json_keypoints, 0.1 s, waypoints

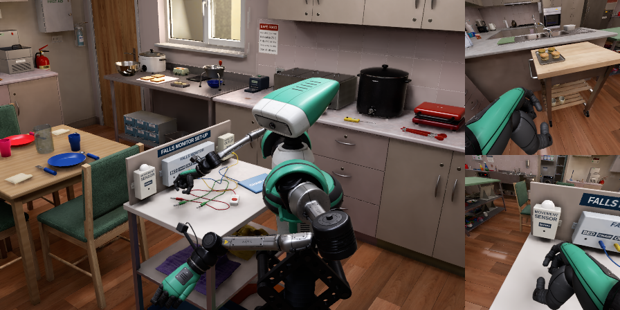R 483 -357 98, 34 38 -86, 75 -66 0, 13, tips 17 27 106, 17 67 108, 6 43 74, -10 40 66, -22 39 60. L 418 436 165, 44 -26 -86, -50 -86 0, 13, tips 17 -27 107, 17 -67 108, 7 -44 74, -10 -41 66, -21 -39 60. Base. Camera 193 1443 998, 3 -93 -37, -100 -3 1
{"right": {"points": [442.9, -403.4, 201.2, 471.0, -346.6, 98.0, 495.6, -368.3, 98.0], "thumb": [16.8, 27.2, 106.2], "index": [17.4, 66.6, 107.7], "middle": [6.1, 43.4, 74.4], "ring": [-10.1, 40.1, 65.9], "little": [-21.6, 39.0, 59.9]}, "left": {"points": [365.2, 466.7, 268.1, 409.8, 421.4, 165.0, 426.5, 450.3, 164.9], "thumb": [16.9, -27.0, 106.6], "index": [17.3, -66.8, 107.8], "middle": [6.5, -44.0, 74.1], "ring": [-10.0, -40.6, 65.7], "little": [-21.4, -39.1, 59.6]}, "base": [0.0, 0.0, 0.000]}

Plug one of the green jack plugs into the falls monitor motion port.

{"right": {"points": [442.5, -435.3, 168.9, 470.8, -383.8, 63.0, 494.3, -407.3, 63.0], "thumb": [16.9, 26.7, 106.3], "index": [17.4, 66.6, 107.6], "middle": [6.1, 43.5, 74.6], "ring": [-10.1, 40.2, 66.4], "little": [-21.4, 39.0, 59.8]}, "left": {"points": [365.3, 467.0, 268.0, 409.8, 421.7, 164.9, 426.6, 450.6, 164.8], "thumb": [16.9, -27.1, 106.6], "index": [17.9, -66.5, 107.7], "middle": [6.5, -43.8, 73.7], "ring": [-10.1, -40.7, 65.4], "little": [-21.0, -39.4, 58.7]}, "base": [0.1, 0.2, 0.000]}
